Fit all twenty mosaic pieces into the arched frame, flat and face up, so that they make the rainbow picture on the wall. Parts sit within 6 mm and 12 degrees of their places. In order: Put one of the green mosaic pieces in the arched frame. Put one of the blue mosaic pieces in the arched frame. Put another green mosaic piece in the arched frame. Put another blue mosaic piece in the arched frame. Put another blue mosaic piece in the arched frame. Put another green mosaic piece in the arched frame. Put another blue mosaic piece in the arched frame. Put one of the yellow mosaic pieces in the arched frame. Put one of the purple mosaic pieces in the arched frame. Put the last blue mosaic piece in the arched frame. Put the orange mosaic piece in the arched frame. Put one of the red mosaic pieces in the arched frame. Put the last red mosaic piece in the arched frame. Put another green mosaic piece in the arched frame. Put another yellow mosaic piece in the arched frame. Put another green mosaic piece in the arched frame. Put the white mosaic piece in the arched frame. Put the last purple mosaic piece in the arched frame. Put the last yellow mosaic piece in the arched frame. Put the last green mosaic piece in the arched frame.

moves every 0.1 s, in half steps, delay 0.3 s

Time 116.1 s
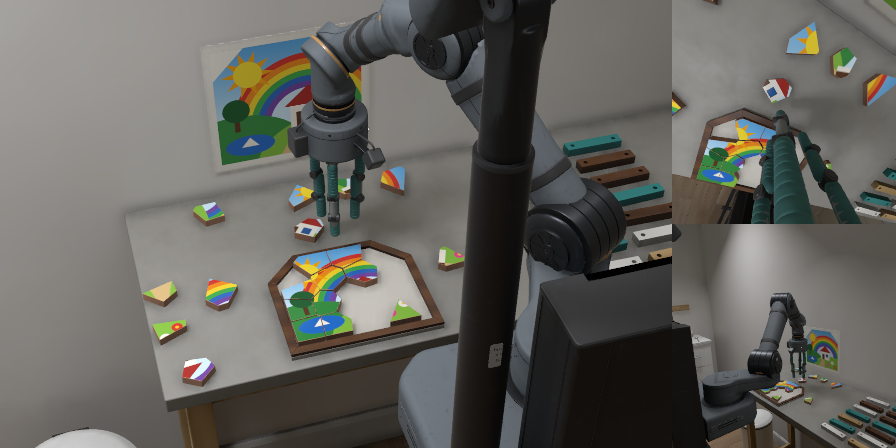C540 R497770581500600500510500599046e535669545

R462528581503460500500
R472526553504474502500
R484516530504486502500
R493506514503494500500
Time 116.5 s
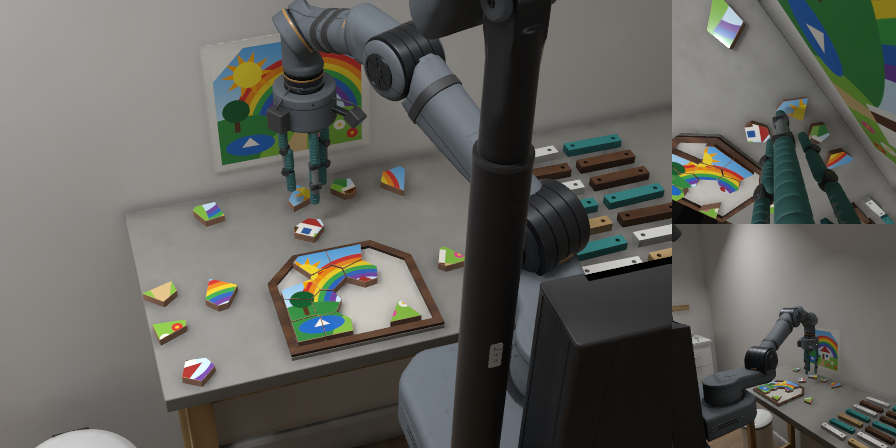C540 R485773605500600499469501595046e521687560

hold
hold
hold
R500508500
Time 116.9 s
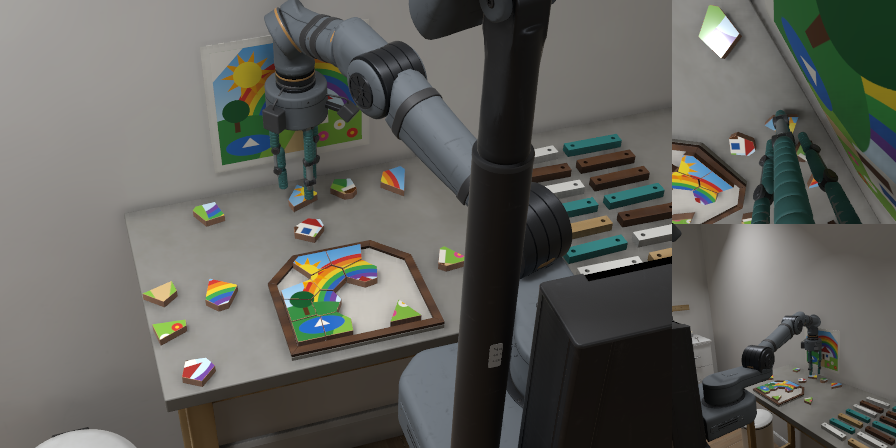C540 R482777612500600500456500590046e516697564

R500518500
R501520502
R501516502
R500510500
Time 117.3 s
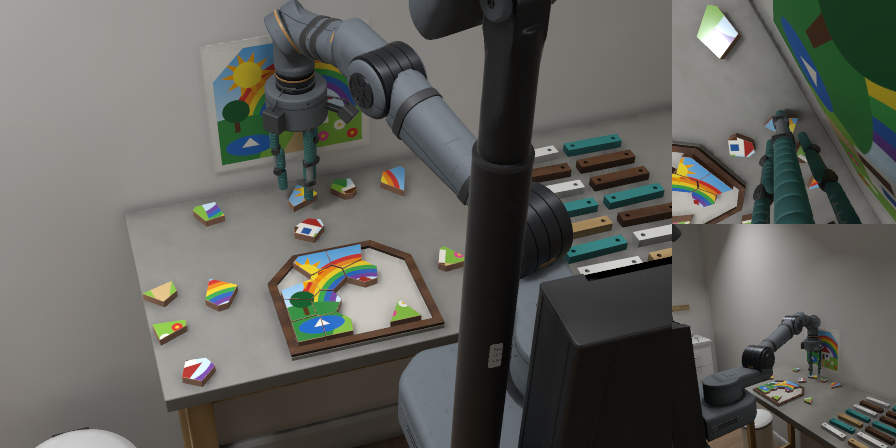C540 R482778612500600500456499590046e516697564

R500506500501500502460
R500504500501500502460
R500500500500500500460
R498500501500500500461
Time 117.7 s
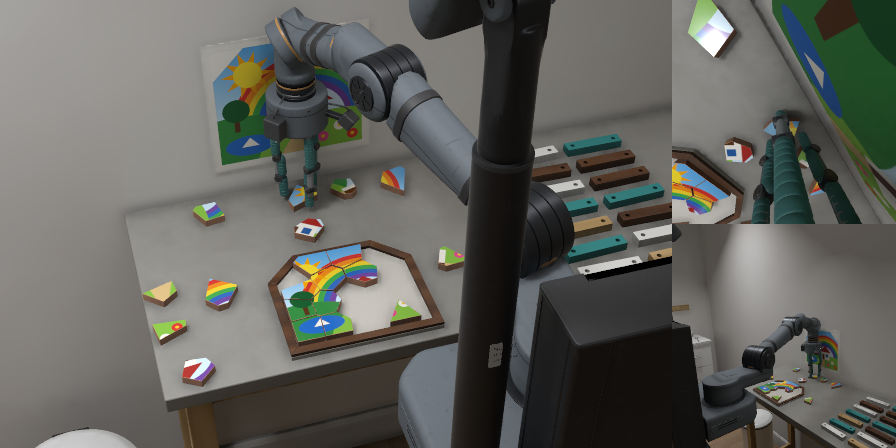C540 R482781612500600501456499590046e516699564

hold
hold
hold
hold
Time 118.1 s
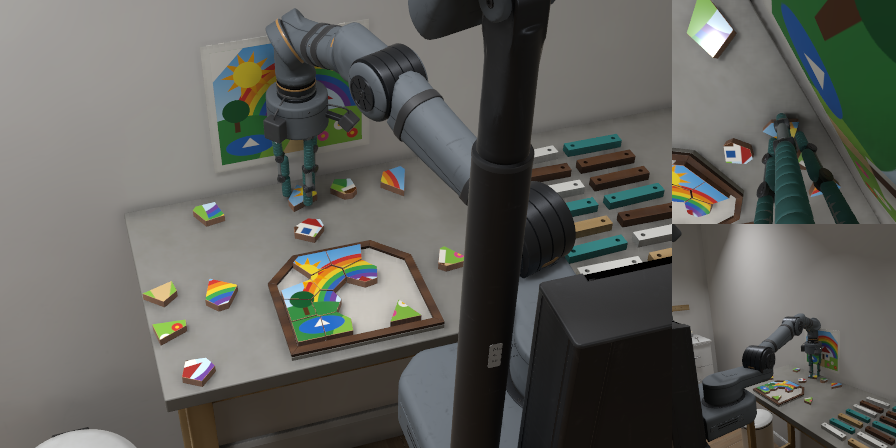C540 R482782612499600501456499590036e516699564

R500498500
R500486500
R500472497
R499460490
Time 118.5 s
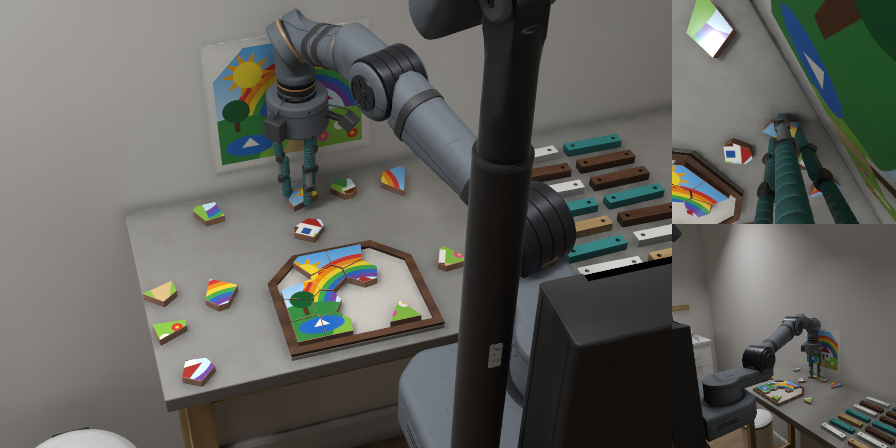C540 R482782613499600501456499590035e516699564

R499454480499502498500
R499466453499506498500e515456474
R498484425500508500500
R500492397498510501500
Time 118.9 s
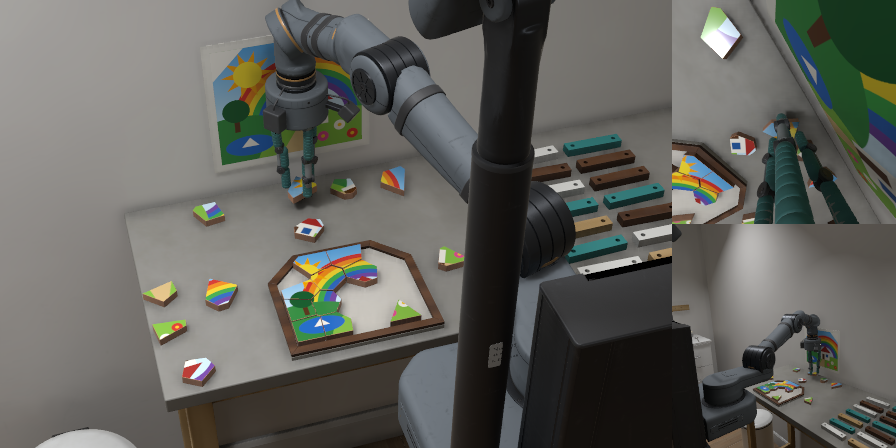C540 R482777612499600501456499590035e517695563

R499496377497514500500
R496502365497514500500
R496506365497514500500
R498510379497514500500
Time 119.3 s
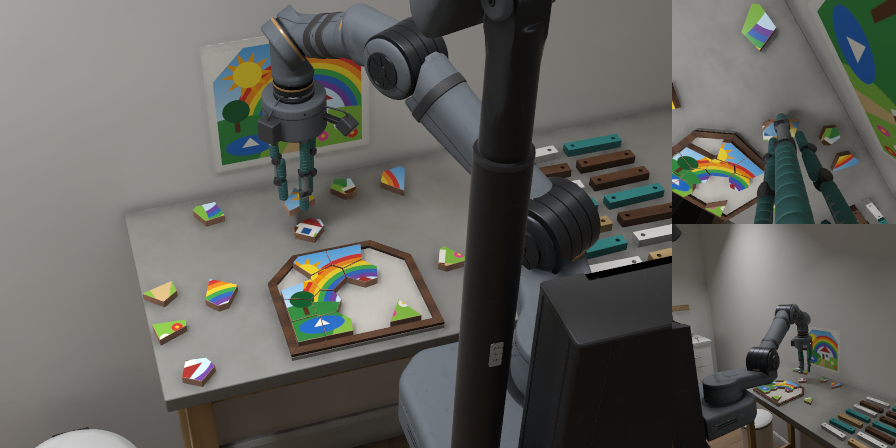C540 R481772594499600501463498593035e521683554

R498514398496512498500
R498514428496508498500
R497510454499504498500
R499506480
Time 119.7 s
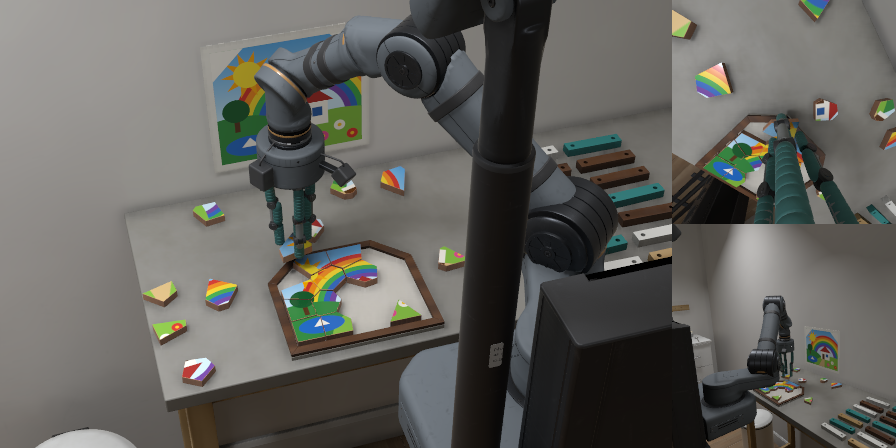C540 R480773567499600501473498596035e525672539

hold
R500500500
hold
R500500500500502500500
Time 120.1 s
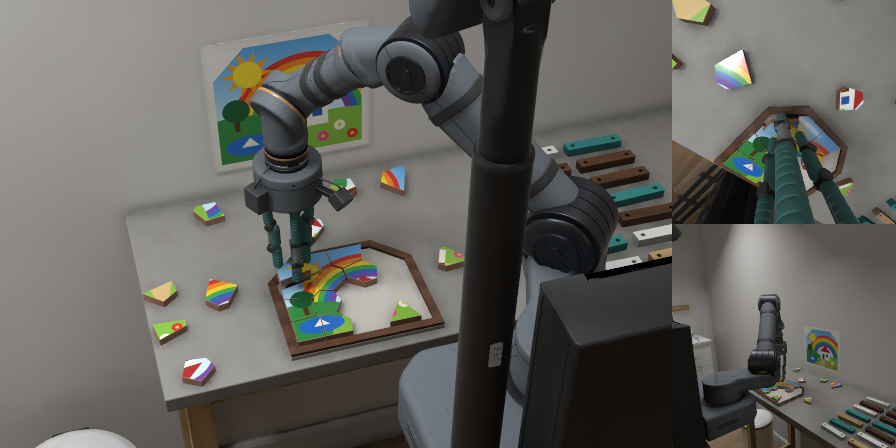C540 R479775558500600501476499597035e525671534

R498504501
R495506504
R497508503
R498510501
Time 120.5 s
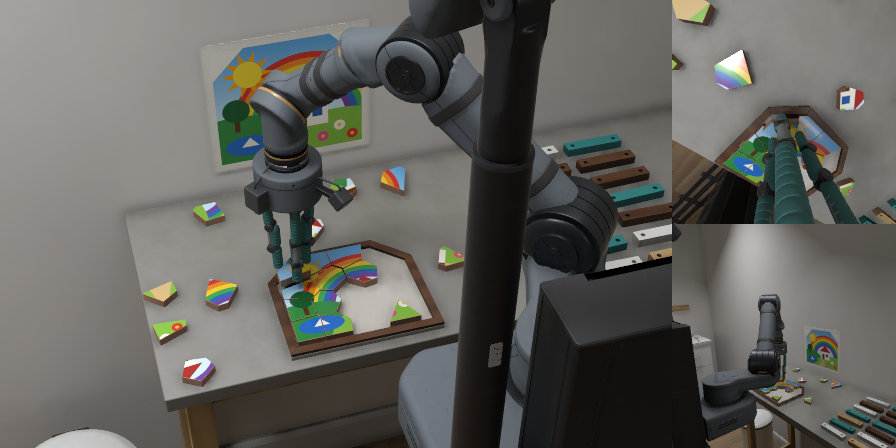C540 R479775558500600501476499597035e525671534

R502508499
R503506497498502501500
R502508499
R501508502500500500508
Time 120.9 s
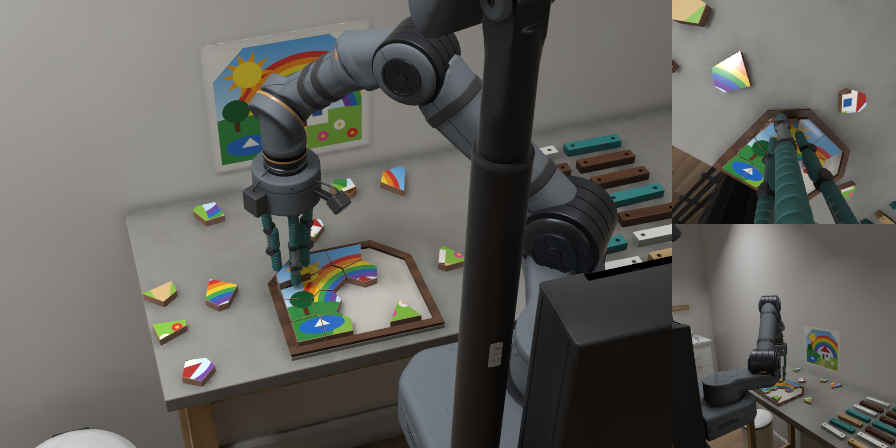C540 R479777559500600501476499597035e524672535

R500506500
R500502500
hold
hold
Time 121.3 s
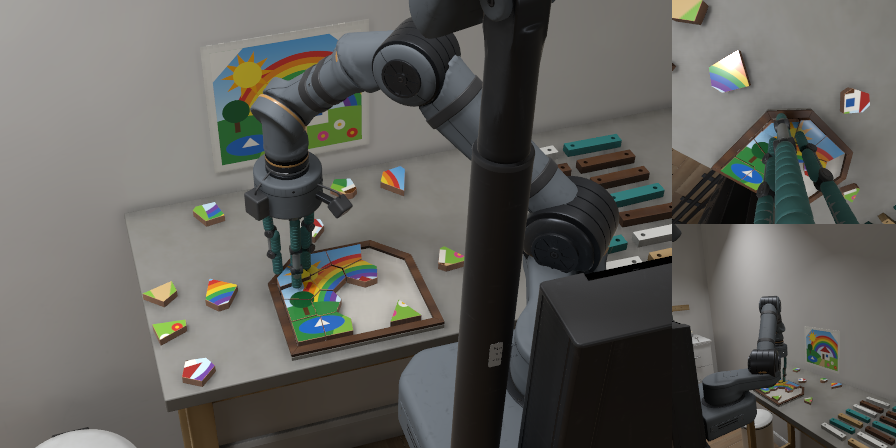C540 R479779559499600500477500597035e524672535

R500500500500500500510
R500500500500500500506
hold
hold
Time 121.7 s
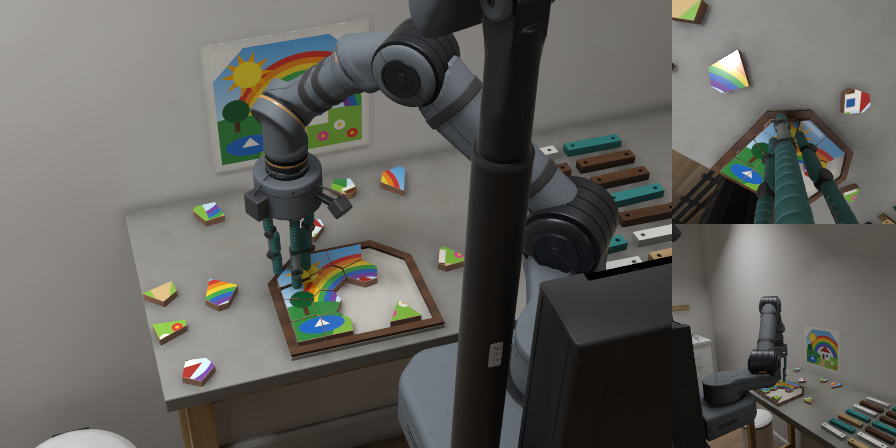C540 R479779559499600500477500597037e523673535

R500494500
R500482500
R504468505500502500513
R510460515500506500500
R522464534500512500500
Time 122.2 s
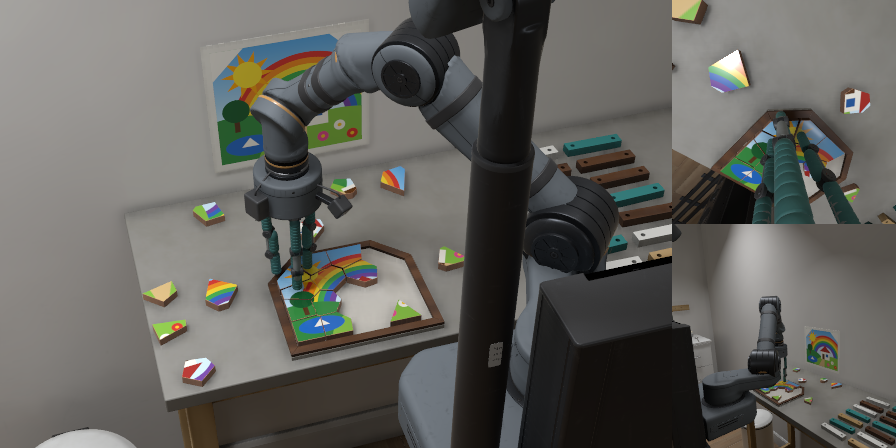C540 R479778559499600500477500597042e524672535

R536478556500520500500
R549490577500526500500
R558498590500532500500
R561500598500536500500
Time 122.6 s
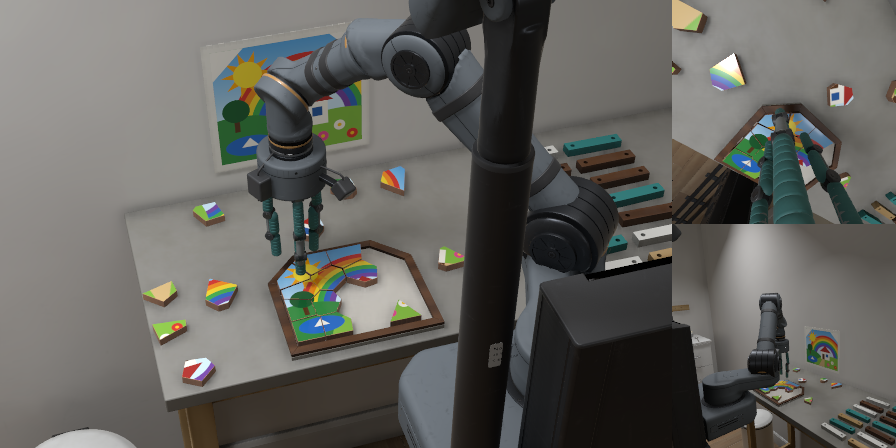C540 R482771562499600500482499598055e527669535

R564502601500536500500
R564500601500534500500
R565500599502534499500
R563504599502534499500
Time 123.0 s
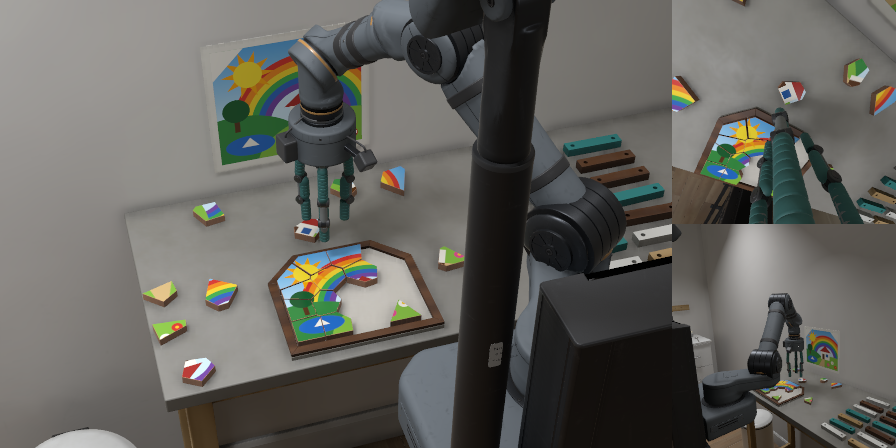C540 R494770581499600500505500600055e534670545

R563508599502536499500
R559518595502534499500e523550554
R552528584503528500500
R542532567503522500500
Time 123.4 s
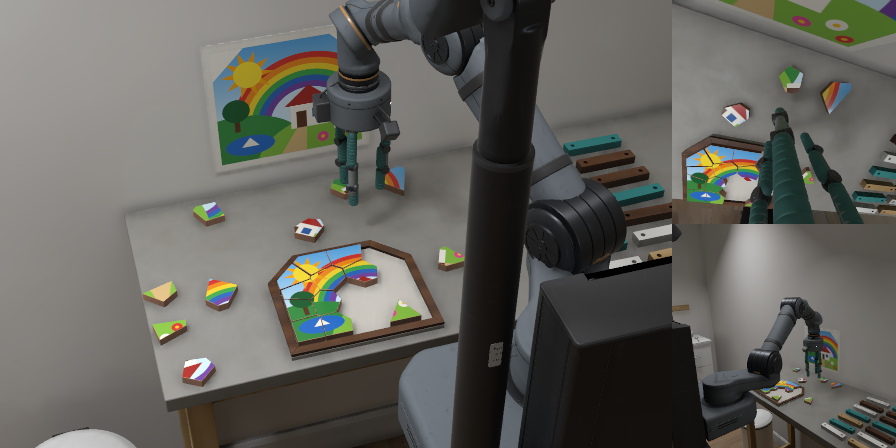C540 R508770602499600500530500595055e540676557

R525526544503516500500
R511516522
R505506509502502499500
hold
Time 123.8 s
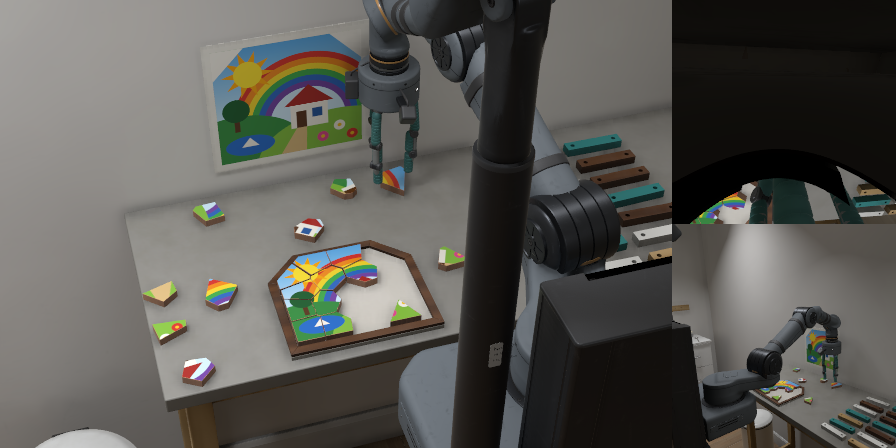C540 R520775620499600500551500586055e544687568

hold
hold
hold
R497510500
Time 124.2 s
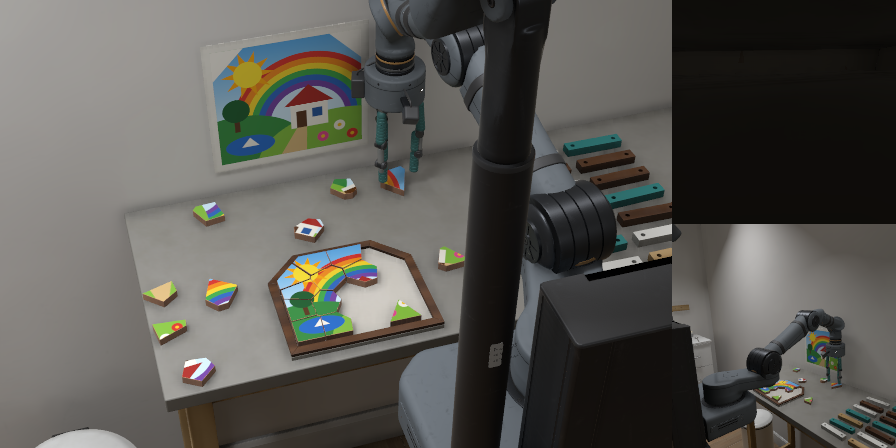C540 R522777623500600500554500584055e544690570

R497518500
R497520500
R499516498
R500510500
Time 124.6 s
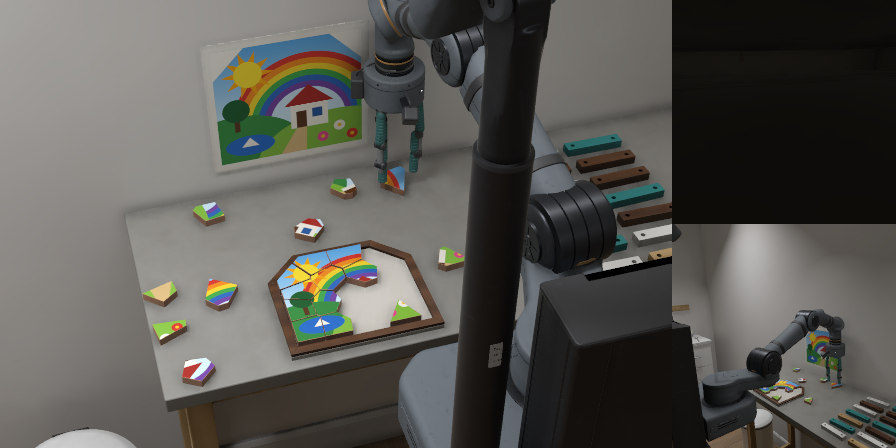C540 R522777623500600501554499584055e544690570

R500506500501500502460
R500502500501500502460
R500500500500500500460
R500500500500500500460
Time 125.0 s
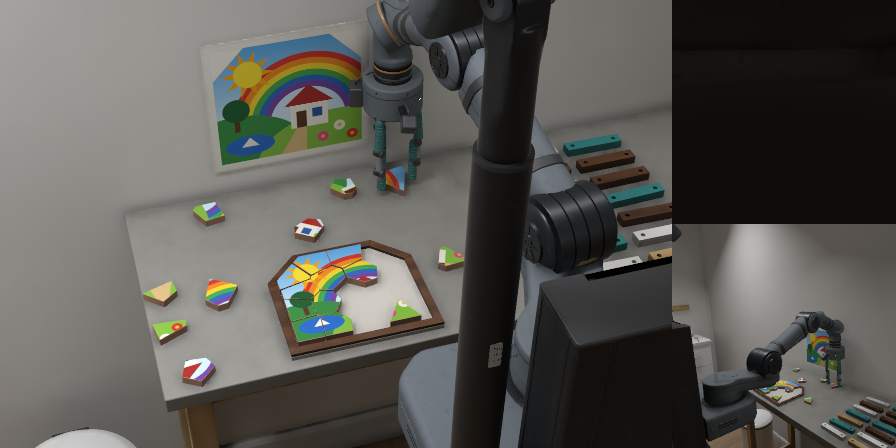C540 R521781623500600501553499585055e544691570

R500500500500500500460
R500500500500500500460
R500500500500500500460
hold
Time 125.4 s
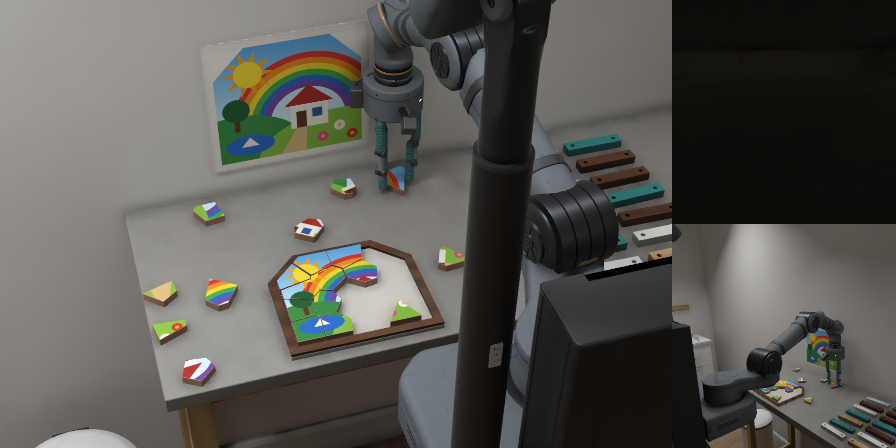C540 R521782623500600501553499585044e544691570

hold
hold
hold
hold
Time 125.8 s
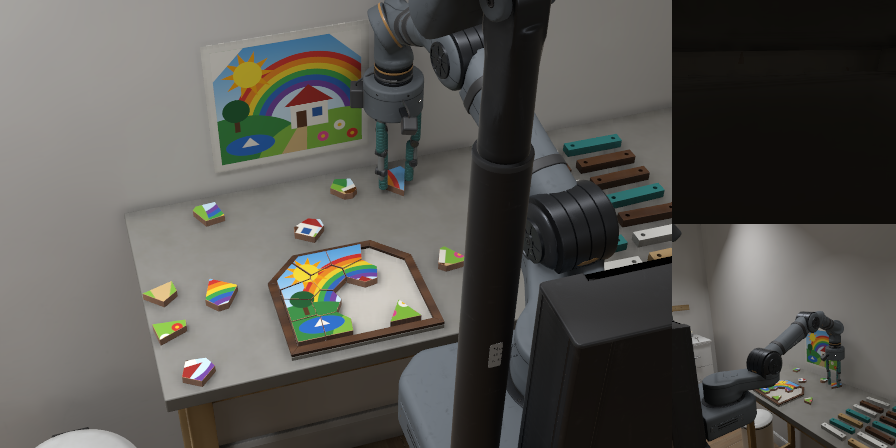C540 R521782623500600501553499585043e544691570

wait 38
R500498500
R500486500
R500472500
R499460493500496500500
R499456480500488500500
R495466454500472500500
R488482425499456498500
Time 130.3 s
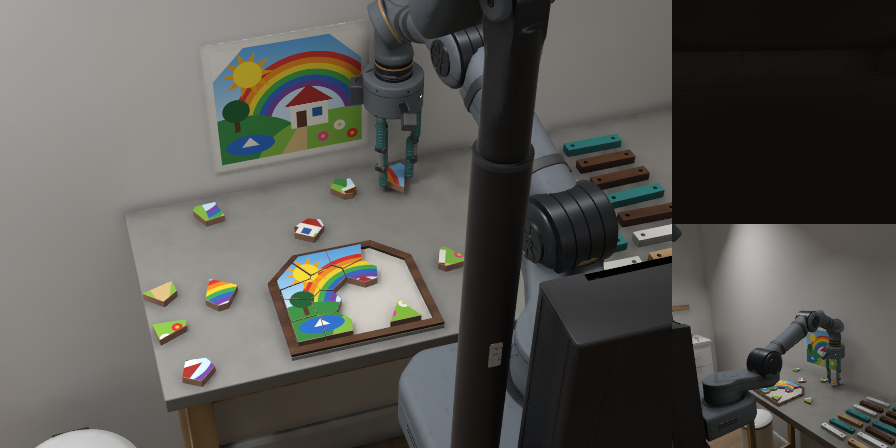C540 R521779623499600501553499585043e544690570

R482494397499440498500
R480498377497428500500
R481500368497424500500
R482504370497424500500
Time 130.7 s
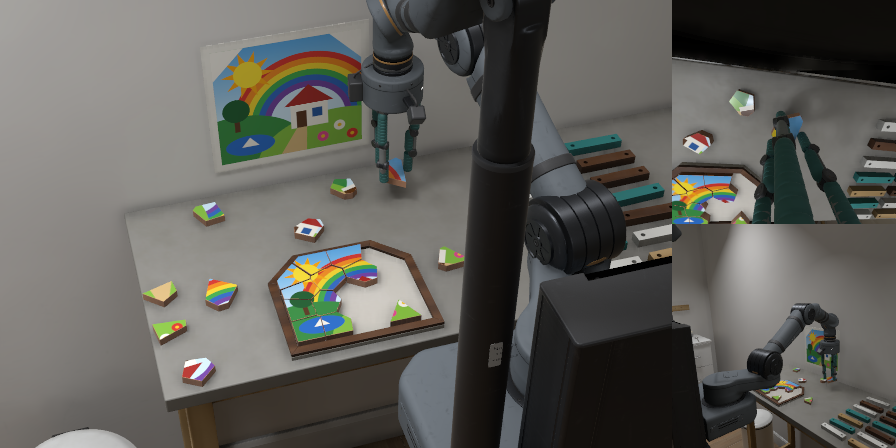C540 R520772616499600502540499592043e546680562

R483510380497430500500
R484514397497440500500
R489514427499456498500e495494467
R494510457499474498500e497500481
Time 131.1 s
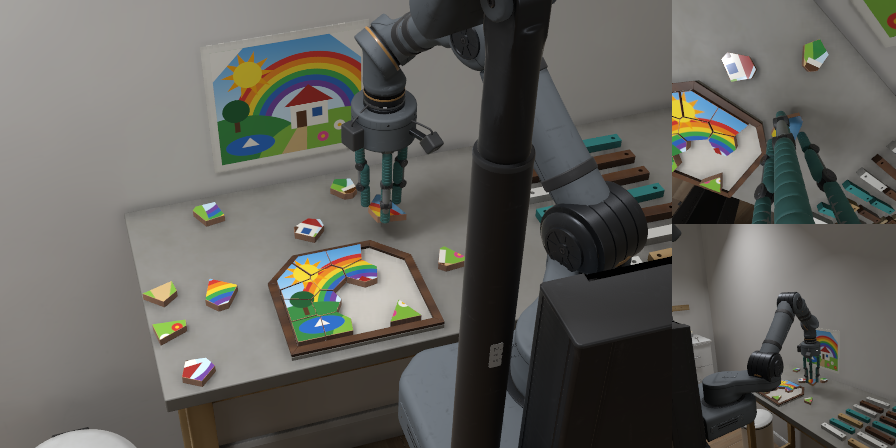C540 R515772590499600502488498599043e548668546

R499506480497488500500e500504494
hold
hold
hold
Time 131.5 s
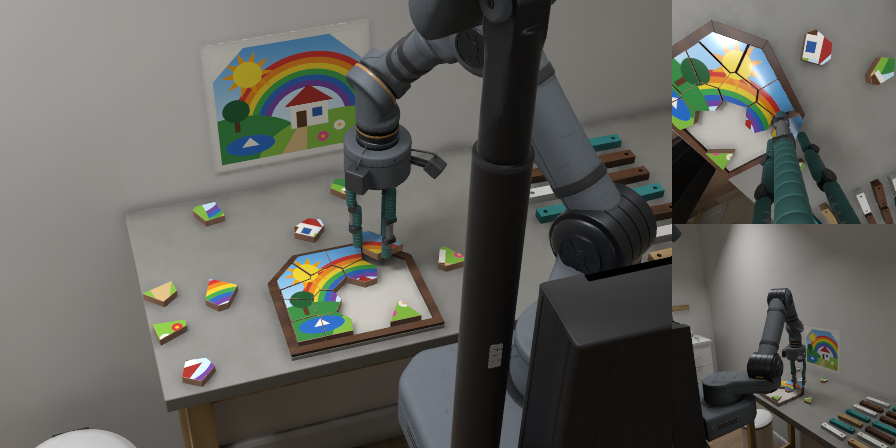C540 R512775570499600502449498586043e548665538

hold
hold
hold
hold
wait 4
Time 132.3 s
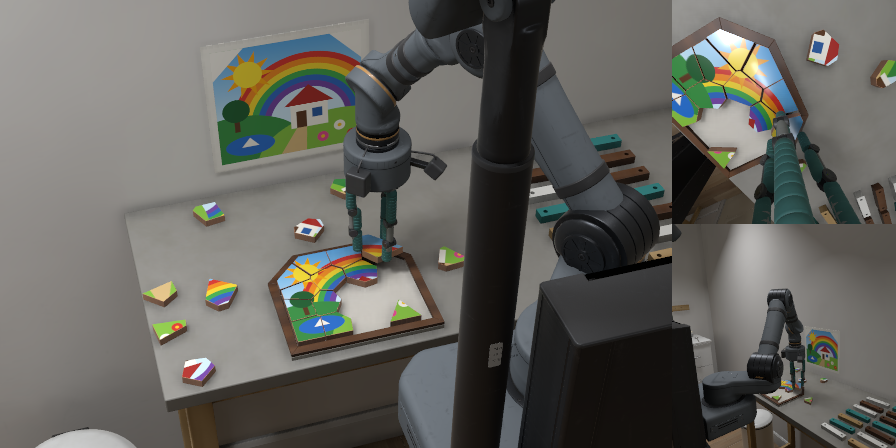C540 R512775570499600501447499585043e548665538

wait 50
R500502500
R500504500500498500500
R500506500
R500508500
R500510500
R500510500
R500508500
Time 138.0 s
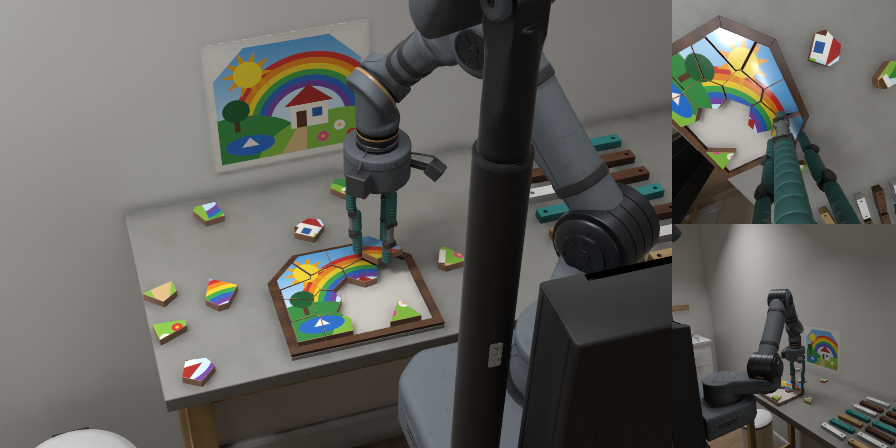C540 R512776570499600501447499585043e547665538

R500508500500500500507
R500506500
R498504501
hold
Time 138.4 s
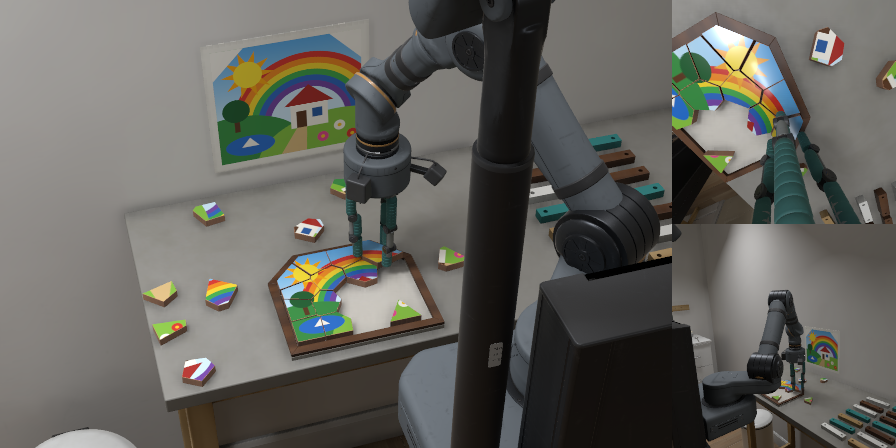C540 R512778570499600500447499585043e547666539

hold
hold
R500498500500500500510
R500498500500500500505
hold
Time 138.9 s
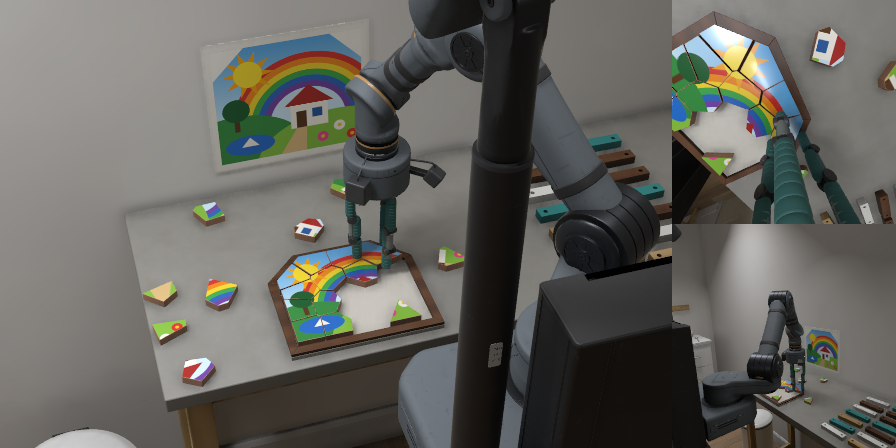C540 R512779570499600500447499585044e546667539

hold
R500498500
R500488500
R499474498500502500503
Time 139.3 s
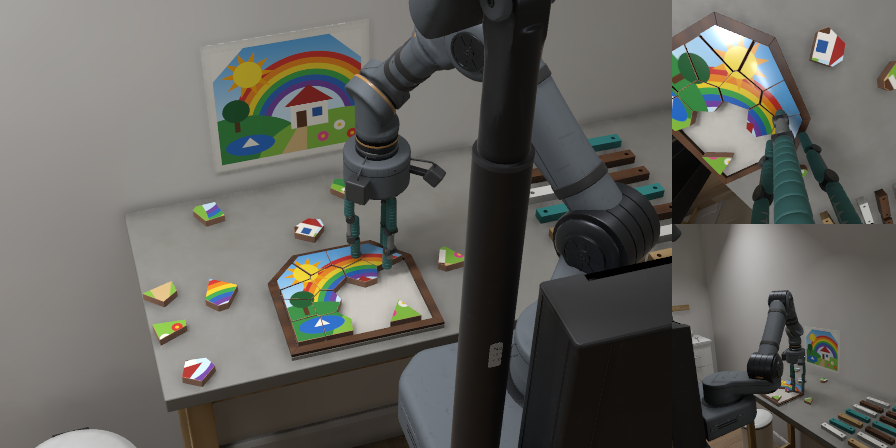C540 R512779570499600501447499585049e546667539

R489462491
R475460477499504498500
R452472457499510498500
R429488440500514500500
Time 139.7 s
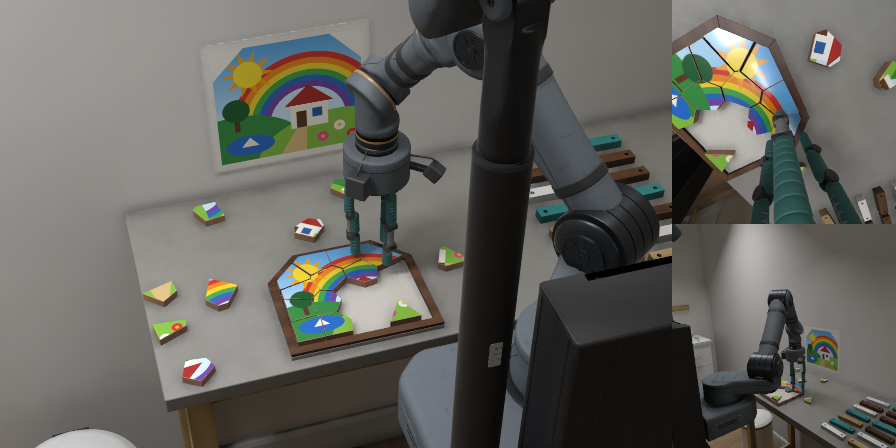C540 R512776570499600501447499585049e547665538

R412496423500518500500
R402498415500518500500
R400500412500518500500
R398502411500520500500
